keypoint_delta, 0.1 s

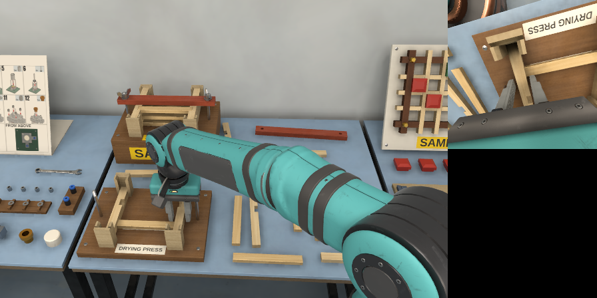R -125 759 686, 0 100 0, -100 0 6, 31. Camera 802, -1 63 78, 100 2 0

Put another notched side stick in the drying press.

R500499500500500500500500500
